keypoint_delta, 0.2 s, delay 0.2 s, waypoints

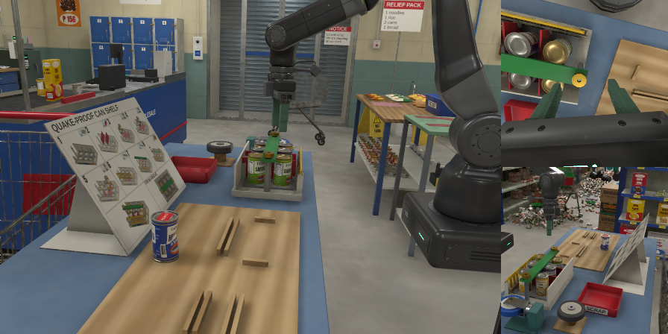R 84 201 1053, 0 100 0, 18 0 -98, 68. Base. Camera 419, 1 29 96, 100 -4 0

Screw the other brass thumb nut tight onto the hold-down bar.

R542464482492500541508500459 B500500500
